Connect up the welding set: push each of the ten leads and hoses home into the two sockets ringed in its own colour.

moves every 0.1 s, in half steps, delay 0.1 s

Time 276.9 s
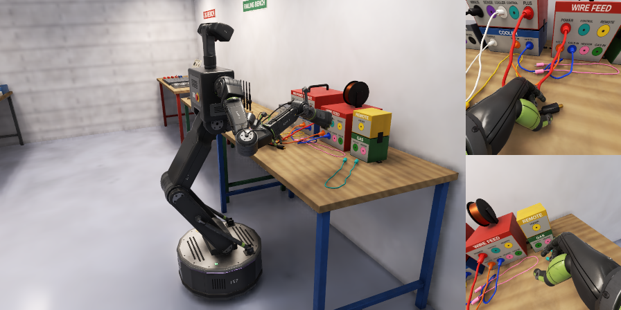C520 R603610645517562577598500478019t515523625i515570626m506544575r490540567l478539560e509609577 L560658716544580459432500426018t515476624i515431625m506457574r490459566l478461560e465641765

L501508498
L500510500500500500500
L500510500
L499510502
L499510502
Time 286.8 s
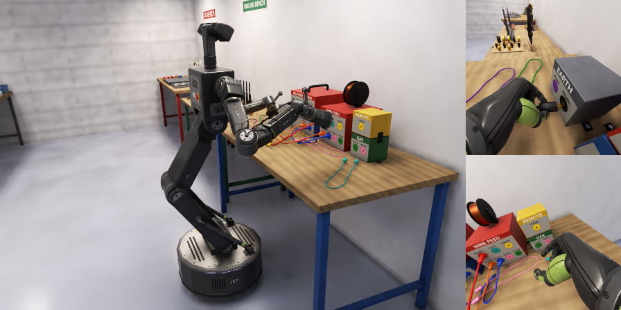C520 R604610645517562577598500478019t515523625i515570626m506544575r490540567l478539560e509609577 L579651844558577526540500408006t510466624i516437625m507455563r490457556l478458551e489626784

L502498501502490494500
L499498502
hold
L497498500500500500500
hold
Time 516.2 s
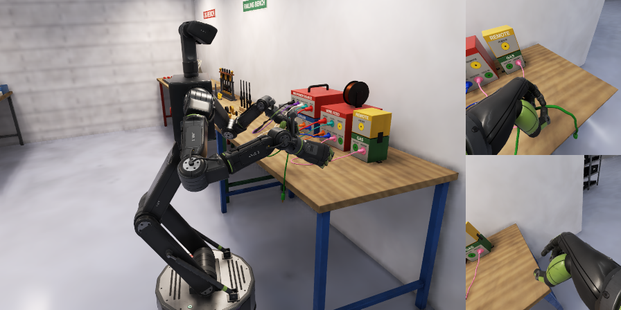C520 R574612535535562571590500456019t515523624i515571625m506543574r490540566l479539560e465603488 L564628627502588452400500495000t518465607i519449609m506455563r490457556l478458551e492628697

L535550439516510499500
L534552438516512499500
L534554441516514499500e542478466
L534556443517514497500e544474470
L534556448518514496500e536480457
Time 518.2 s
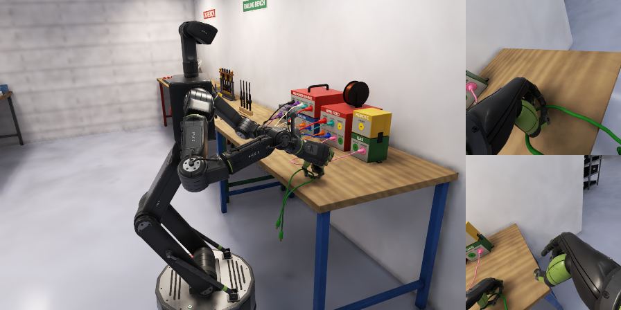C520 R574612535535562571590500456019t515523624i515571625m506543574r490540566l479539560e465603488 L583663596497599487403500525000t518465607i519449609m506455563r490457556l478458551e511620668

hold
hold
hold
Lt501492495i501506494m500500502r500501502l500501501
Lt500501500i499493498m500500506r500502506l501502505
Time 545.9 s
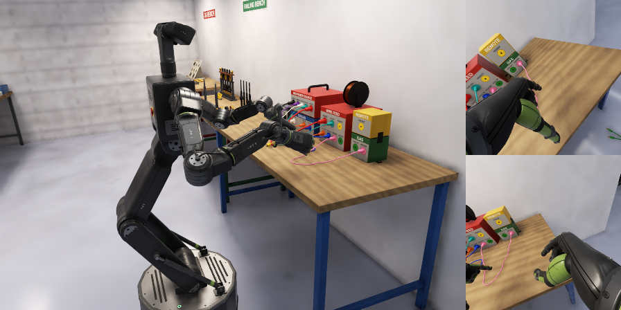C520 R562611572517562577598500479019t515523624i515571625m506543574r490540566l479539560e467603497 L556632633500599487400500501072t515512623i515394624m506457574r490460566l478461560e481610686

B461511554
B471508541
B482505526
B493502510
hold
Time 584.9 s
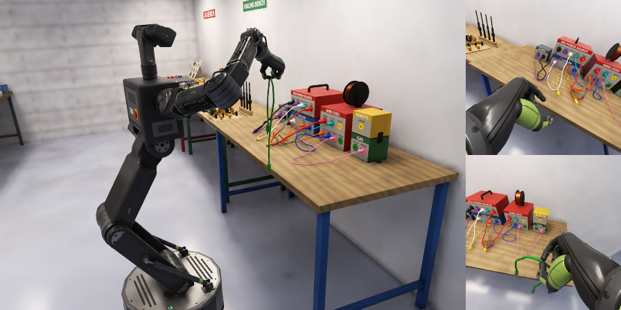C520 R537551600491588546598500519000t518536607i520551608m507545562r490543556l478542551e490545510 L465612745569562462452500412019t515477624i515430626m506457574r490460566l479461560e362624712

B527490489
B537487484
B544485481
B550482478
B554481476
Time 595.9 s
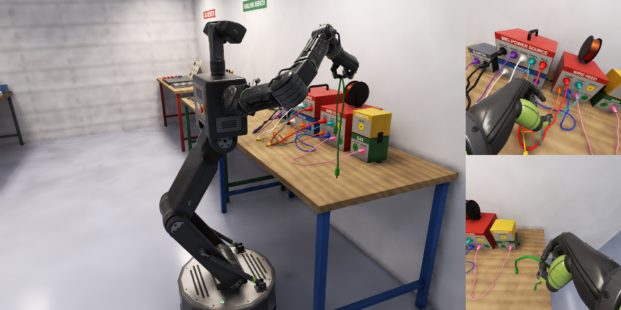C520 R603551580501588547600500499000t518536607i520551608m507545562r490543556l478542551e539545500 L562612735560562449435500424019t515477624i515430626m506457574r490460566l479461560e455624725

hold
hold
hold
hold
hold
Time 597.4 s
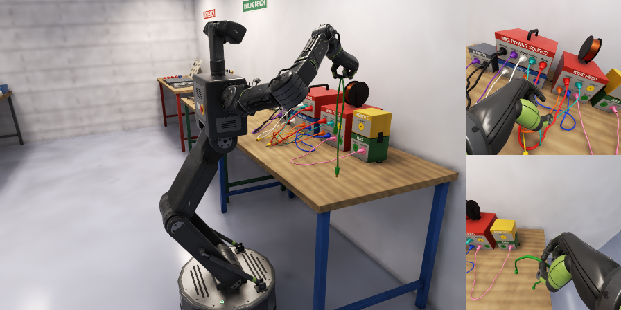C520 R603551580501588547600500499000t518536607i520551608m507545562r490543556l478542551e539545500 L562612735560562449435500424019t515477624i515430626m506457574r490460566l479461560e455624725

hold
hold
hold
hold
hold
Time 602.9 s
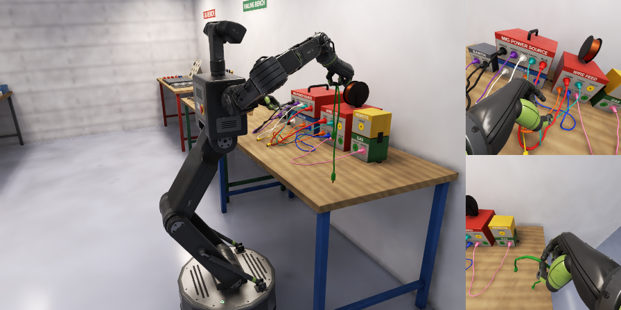C520 R598559576502588547600500495000t518536607i520551608m507545562r490543556l478542551e523536498 L562613736560562449435500424019t515477624i515430626m506457574r490460566l479461560e455624725

R476566489497508500500e501572481
R486572499496508502500e498544489
R497574508496508502500e506530495
R508572516497508500500e528536503
R519568521497508500500e556576509
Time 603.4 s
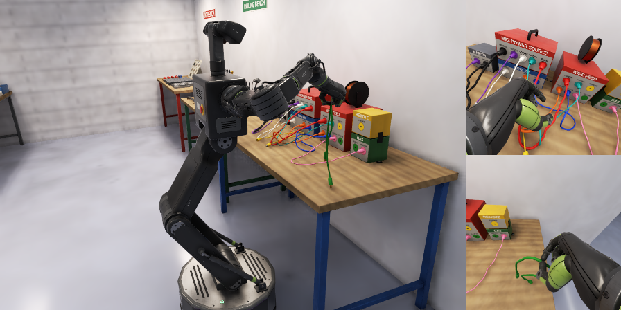C520 R593578574505589546599500488000t518536607i520551608m507545562r490543556l478542551e524553493 L562612735560562449435500424019t515477624i515430626m506457574r490460566l479461560e455624725

R528566523497506500500e577626524
R535562526e573636536
R537560530498502499500
R537556535498502499500
R535554536
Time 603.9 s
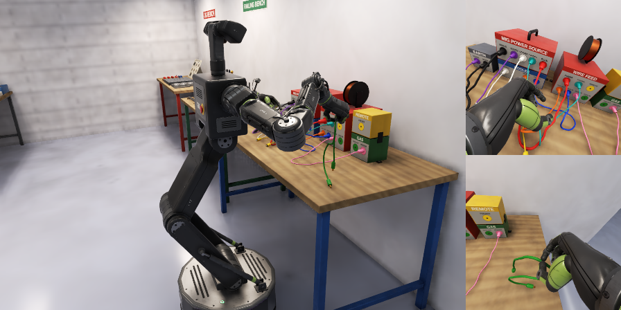C520 R601596581507590544599500484000t518536607i520551608m507545562r490543556l478542551e540580500 L562612735560562449435500424019t515477624i515430626m506457574r490460566l479461560e455624724

R538552536e536566546
R539554534e530562547
R541554533500500500500
R542552531
R543554529
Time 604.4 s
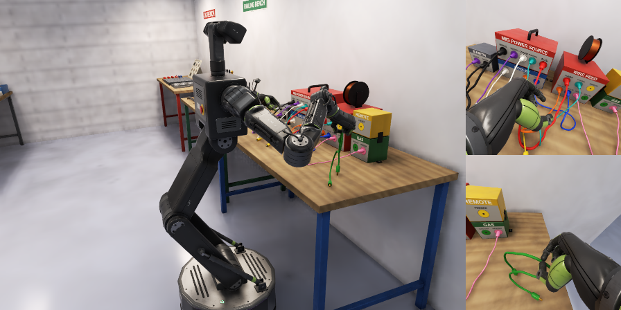C520 R612611591507590543599500484000t518536607i520551608m507545562r490543556l478542551e549597512 L562613736560562449435500424019t515477624i515430626m506457574r490460566l479461560e455624725

R541554528
R540554527
R541554525
R542556524
R543556522
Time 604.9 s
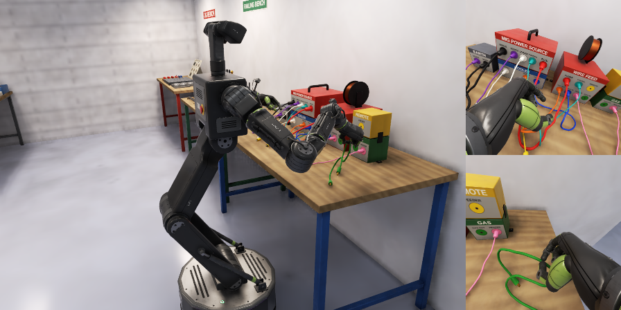C520 R624626598507590543599500484000t518536607i520551608m507545562r490543556l478542551e553607522 L562613736560562449435500424019t515477624i515430626m506457574r490460566l479461560e455624725

R543556522
R543554522
R542554521
R543556519500500500500
R543558519
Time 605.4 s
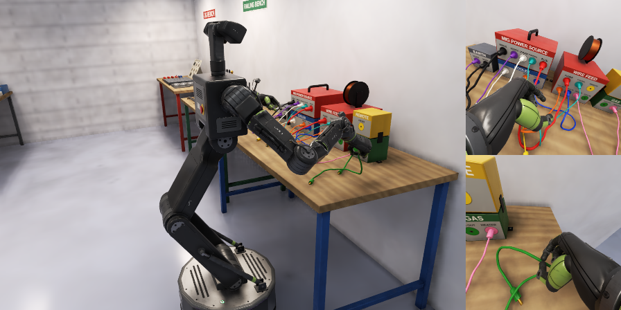C520 R636642605507590543599500484000t518536607i520551608m507545562r490543556l478542551e556613533 L562613736560562449435500424019t515477624i515430626m506457574r490460566l479461560e455624725

R541558518
R538556516
R530554513
R523546509i502488492
R518538506
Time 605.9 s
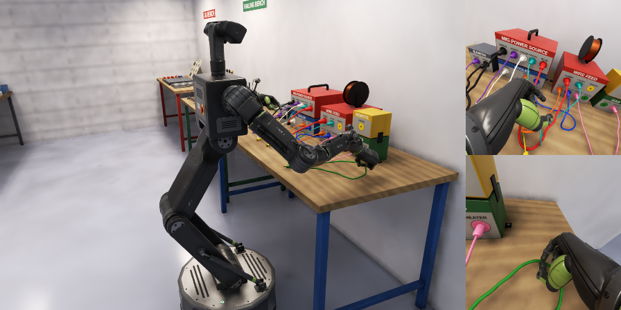C520 R647658610507590543599500484000t518536607i520552608m507545562r490543556l478542551e559617545 L562613736560562449435500424019t515477624i515430626m506457574r490460566l479461560e455624725

R512526504
R507516500
R503508500
hold
hold
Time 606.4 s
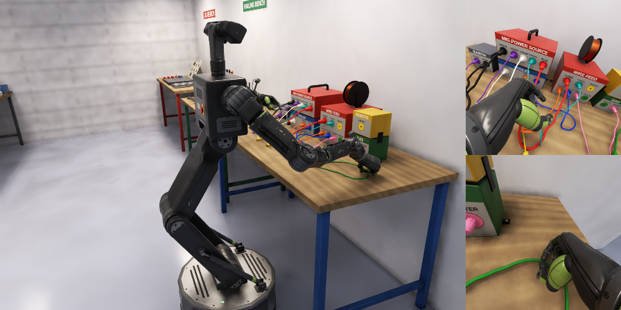C520 R651665611507590543599500484000t518536607i519551608m507545562r490543556l478542551e560618550 L562613736560562449435500424019t515477624i515430626m506457574r490460566l479461560e455624725

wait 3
R500498497
hold
R500496497
hold
hold
R498498493e502494494
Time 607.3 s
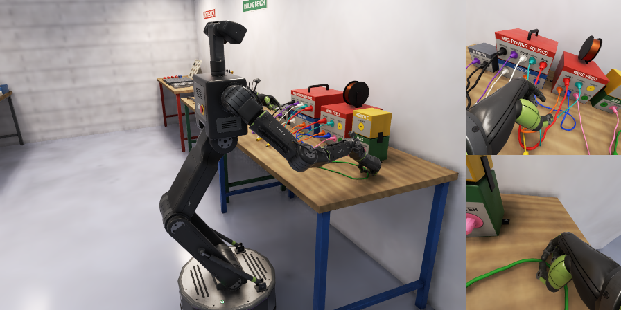C520 R651665611507590543599500484000t518536607i519551608m507545562r490543556l478542551e560618550 L562613736560562449435500424019t515477624i515430626m506457574r490460566l479461560e455624725

R498498486
R496498475
R493498465
R493498455
R494498454
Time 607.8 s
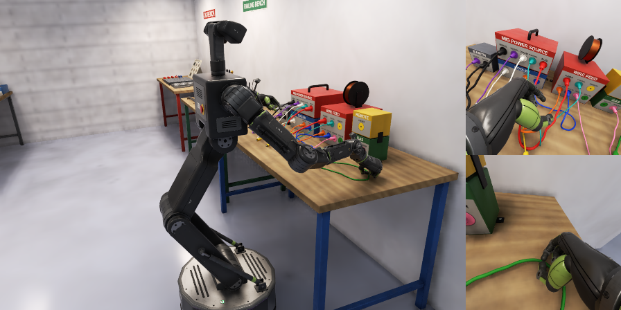C520 R650665605507590543599500484000t518536607i519551608m507545562r490543556l478542551e559617546 L562613736560562449435500424019t515477624i515430626m506457574r490460566l479461560e455624724

R493498455
R494498458
R495498464
R495498469
R497498478
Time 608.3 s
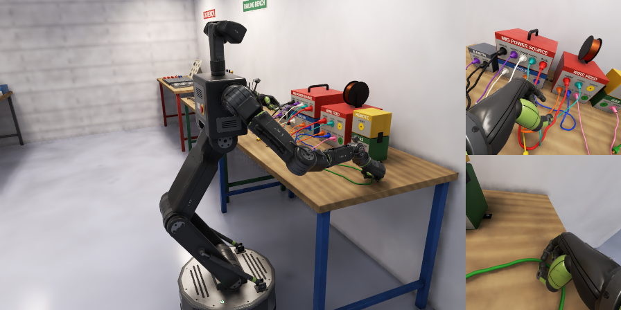C520 R649665594507590543599500484000t518536607i519551608m507545562r490543556l478542551e556616538 L562613736560562449435500424019t515477624i515430626m506457574r490460566l479461560e455624724

R497498488
hold
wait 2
Rt501510494i502491493m500500501r500500501l500500501
Rt500502497i500502497m500499505r500499504
Rt500492500i499514499r500498508l501498504
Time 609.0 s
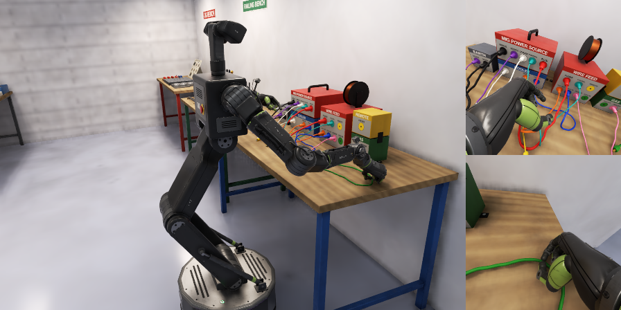C520 R649665592507590543599500484000t517536607i519552608m507545563r490543556l478542551e555616535 L562613736560562449435500424019t515477624i515430626m506457574r490460566l479461560e455624724

Rt500488501i498517500m500499506r500499506l501497507
Rt500488502i498515501
Rt500494500i499507500m500500506r500500502
Rm500500505r500500502l500500502
Rt500500499
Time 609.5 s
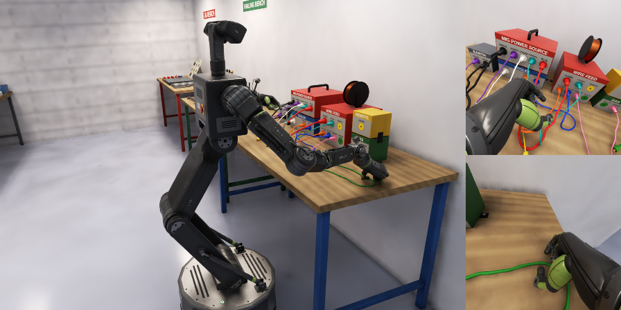C520 R649665592507590543599500484018t517524607i517570607m507543572r490541564l479539558e555616535 L562613736560562449435500424019t515477624i515430626m506457574r490460566l479461560e455624724

R498492499r500499501
R500480497i500499500r500499501
R500456497
R498430499
R500412500e514468481
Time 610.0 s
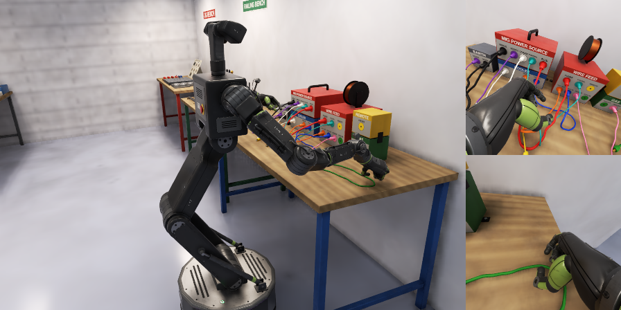C520 R649659592507590543599500484018t517524606i517569607m507544574r490540566l478539559e556614534 L562613736560562449435500424019t515477624i515430626m506457574r490460566l479461560e455624724

R500402497
R498408499
R498422499
R500442500
R500462500500500500500
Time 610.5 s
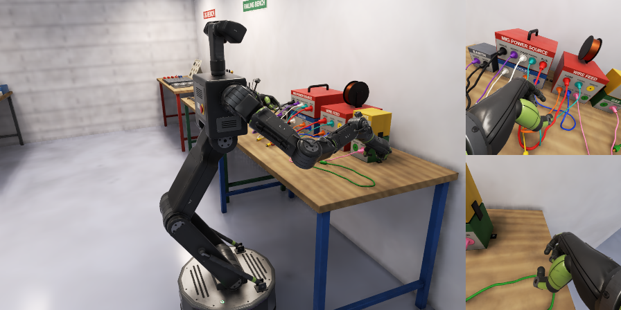C520 R649636592508590543599500484018t517524606i517569607m507544574r490540566l478539559e559607530 L562613736560562449435500424019t515477624i515430626m506457574r490460566l479461560e455624724

R498480499
R498490499
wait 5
R497498500
hold
hold
hold
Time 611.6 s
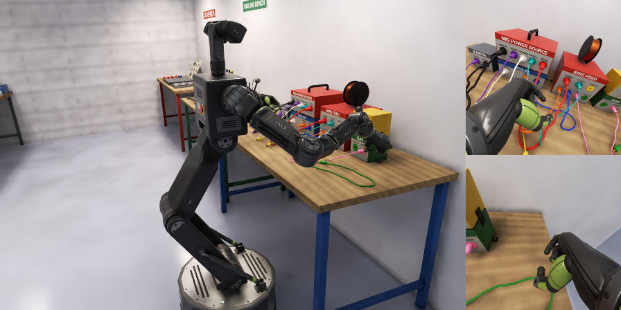C520 R649632592507590543599500484018t517524606i517569607m507544574r490540566l478539559e560605530 L562613736560562449435500424019t515477624i515430626m506457574r490460566l479461560e455624724

Rt500500502i500501503
Rt500495509i498509511
Rt501482517i497522517
Rt498470515i498529513
Rt499472507i500522505
Rt498481500i501513499
Rt499492499
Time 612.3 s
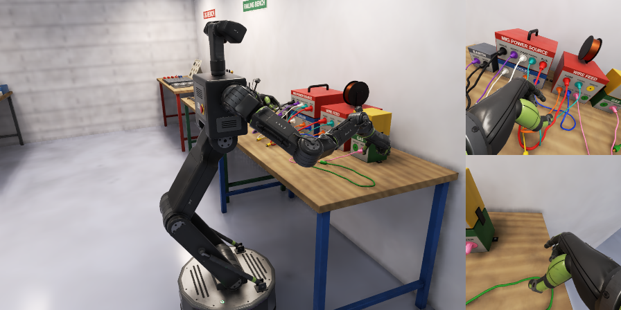C520 R649632592507590543599500484061t516496624i514600625m507544574r490540566l478539559e560605530 L562613736560562449435500424019t515477624i515430626m506457574r490460566l479461560e455624724

hold
Rt499499500
hold
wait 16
R490498497503492500500t500514502i500484502
R479498495506482499500
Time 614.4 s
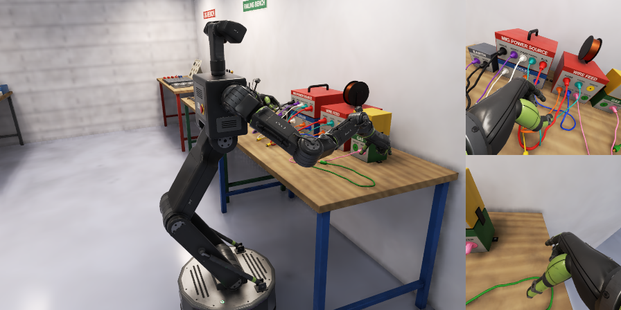C520 R649632592507590543599500484072t515488623i515605624m507544574r490540566l478539559e560605530 L562613736560562449435500424019t515477624i515430626m506457574r490460566l479461560e455624724

R463500490510464500500t500513501i500486501
R446500485514448501500i500491500
R435500484518440503500i500490499
R432500484519434504500t500503498i500491499
R433500486520434507500t500508500i500489500
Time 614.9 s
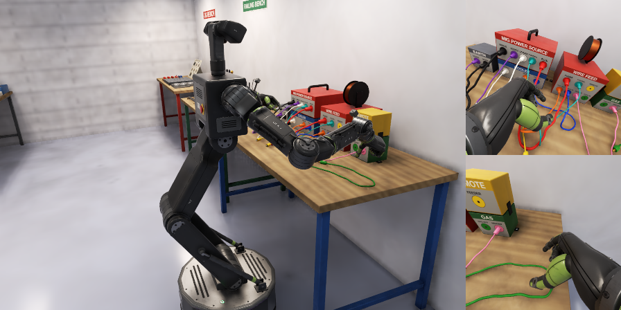C520 R637633590489585551598501520045t515504625i515583626m507544574r490540566l478539559e554603520 L562612735560562449435500424019t515477624i515430626m506457574r490460566l479461560e455624724

R435498487518436509500t500511500i500495500
R442498492514442508500t500511500i500495500
R452498494512452507500t500509500i500496500
R467498498508468506500t500509500
R480498497504482505500t500502499i500495499
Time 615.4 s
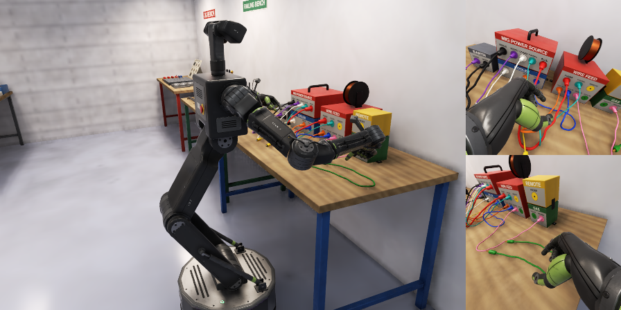C520 R620633587457576548574499567027t515517625i515573625m507544574r490540566l478539559e554604521 L562613736560562449435500424019t515477624i515430626m506457574r490460566l479461560e455624724

R488498499500490503500t500503500i500499500
Rt500505499i500495499
R498498499500500500500t501513498i502488498m500500497r500500497l501501498
Rt500503500i500497500m499500500r500500501l501500500
Rt499497501i499505501m500500501r500500501 B500501500
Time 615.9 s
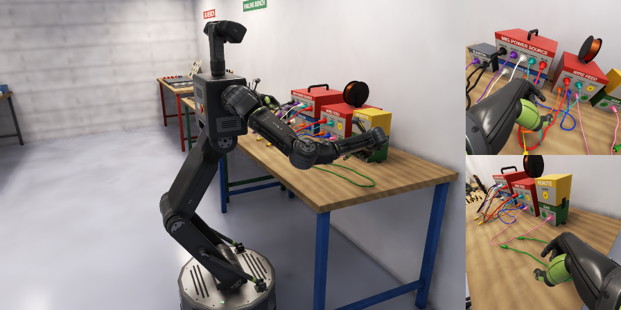C520 R618633586451574545567500574014t515526624i516565624m507543573r490540565l479539559e556604523 L562613736560562449435500424019t515477624i515430626m506457574r490460566l479461560e455624724

Rt499494501m500500502 B502507501
B506519504
R498496506 B510533506
B514545508
B516552509
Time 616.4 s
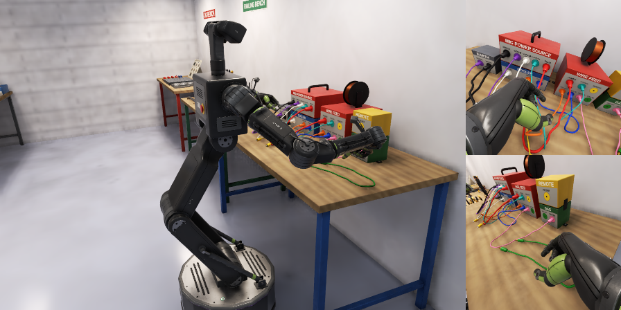C520 R618633594450574545567499574019t515523624i515570625m506543574r490540566l479539559e557604531 L561612742560562450436501423019t515477624i515430626m506457574r490460566l479461560e454624732

B517555510
B516554510
B515548509
B512539507
B509528505
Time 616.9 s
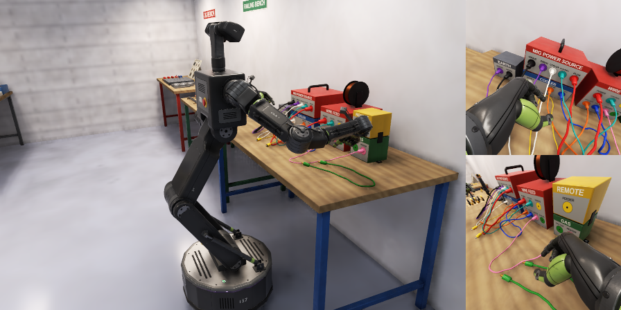C520 R618632631449575543564500577019t515523624i515570625m506543574r490540566l479539559e559604564 L556613778562562451438500421019t515477624i515430626m506457574r490460566l479461560e449624761

B504514503
hold
hold
hold
hold
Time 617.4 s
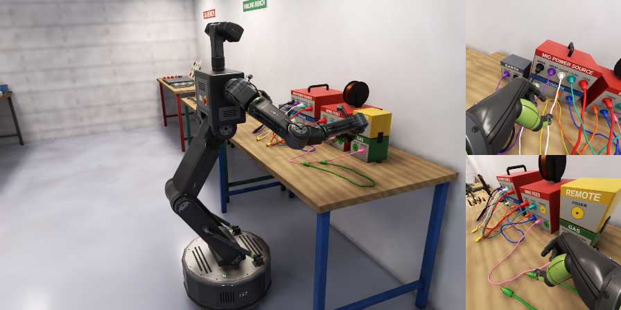C520 R618632639448574542563500577019t515523624i515570625m506543574r490540566l479539559e560604572 L555612785562562452439500421019t515477624i515430626m506457574r490460566l479461560e448624768

hold
hold
hold
hold
hold
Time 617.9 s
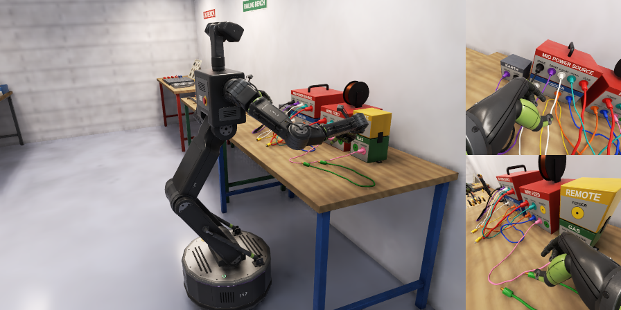C520 R618632640448574542563500577019t515523624i515570625m506543574r490540566l479539559e560604573 L555613786562562452439500421019t515477624i515430626m506457574r490460566l479461560e448624768

R498500499
R496512502
R493530502
R488556503
R484576505
